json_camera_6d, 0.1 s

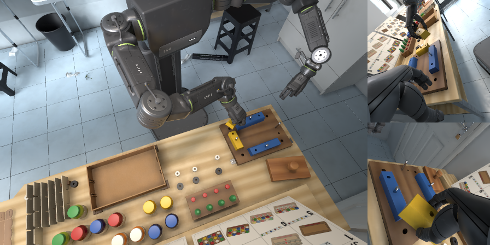R 227 -14 856, 1 44 90, 76 58 -29, 32, tips 13 17 105, 20 61 106, 6 61 105, -9 35 47, -18 35 43. L 487 -141 921, 2 44 90, 70 -65 30, 50, tips 13 -8 105, 20 -71 105, 5 -70 106, -8 -34 55, -18 -33 50. Base. Camera 845, -1 -44 -90
{"right": {"position": [0.227, -0.014, 0.856], "rotation": [0.645, -0.690, 0.328, 0.764, 0.577, -0.289], "gripper": 0.032, "thumb": [0.013, 0.017, 0.105], "index": [0.020, 0.061, 0.106], "middle": [0.006, 0.061, 0.105], "ring": [-0.009, 0.035, 0.047], "little": [-0.018, 0.035, 0.043]}, "left": {"position": [0.487, -0.141, 0.921], "rotation": [-0.712, -0.625, 0.320, 0.702, -0.646, 0.301], "gripper": 0.050, "thumb": [0.013, -0.008, 0.105], "index": [0.020, -0.071, 0.105], "middle": [0.005, -0.070, 0.106], "ring": [-0.008, -0.034, 0.055], "little": [-0.018, -0.033, 0.050]}, "base": [0.000, 0.000, 0.000]}

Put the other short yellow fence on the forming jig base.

{"right": {"position": [0.227, -0.014, 0.856], "rotation": [0.645, -0.691, 0.328, 0.764, 0.576, -0.289], "gripper": 0.017, "thumb": [0.015, 0.037, 0.099], "index": [0.019, 0.051, 0.104], "middle": [0.005, 0.051, 0.102], "ring": [-0.009, 0.035, 0.047], "little": [-0.018, 0.035, 0.043]}, "left": {"position": [0.487, -0.141, 0.921], "rotation": [-0.712, -0.625, 0.320, 0.702, -0.646, 0.301], "gripper": 0.051, "thumb": [0.013, -0.008, 0.105], "index": [0.020, -0.070, 0.105], "middle": [0.005, -0.070, 0.106], "ring": [-0.008, -0.034, 0.055], "little": [-0.017, -0.033, 0.050]}, "base": [0.011, 0.024, 0.114]}
